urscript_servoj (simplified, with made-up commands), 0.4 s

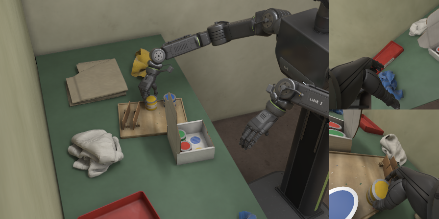R joints 22 55 -23 64 91 -54 -40, 515 -451 54, -6 16 -98, 93 36 0, 35, tips 13 7 104, 12 72 106, 6 37 62, -8 34 55, -18 33 50. L joints 119 57 -113 139 64 -74 86, 431 166 321, 0 0 -100, -100 0 0, 81, tips 13 10 103, 18 -89 104, 3 -90 105, -11 -90 102, -24 -88 86. Torso joints 802. Base. Camera 1160 945 1371, -34 -66 -67, -89 46 0
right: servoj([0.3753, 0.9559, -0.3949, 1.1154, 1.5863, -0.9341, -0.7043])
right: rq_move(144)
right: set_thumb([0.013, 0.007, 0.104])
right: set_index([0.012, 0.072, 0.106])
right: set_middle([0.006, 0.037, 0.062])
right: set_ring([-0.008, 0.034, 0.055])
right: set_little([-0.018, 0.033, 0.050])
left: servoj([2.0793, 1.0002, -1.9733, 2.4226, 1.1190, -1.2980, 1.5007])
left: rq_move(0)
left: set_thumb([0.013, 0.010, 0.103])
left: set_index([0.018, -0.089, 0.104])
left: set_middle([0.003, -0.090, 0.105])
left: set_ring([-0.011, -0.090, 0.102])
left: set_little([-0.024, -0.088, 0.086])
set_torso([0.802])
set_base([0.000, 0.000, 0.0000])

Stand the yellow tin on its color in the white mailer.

right: servoj([0.3605, 1.0042, -0.3855, 1.2024, 1.5869, -0.9546, -0.6421])
right: rq_move(199)
right: set_thumb([0.014, 0.032, 0.101])
right: set_index([0.015, 0.047, 0.101])
right: set_middle([0.006, 0.037, 0.058])
right: set_ring([-0.008, 0.034, 0.052])
right: set_little([-0.018, 0.033, 0.047])
left: servoj([2.0799, 1.0021, -1.9735, 2.4245, 1.1185, -1.2984, 1.5009])
set_base([0.000, 0.000, -0.0001])
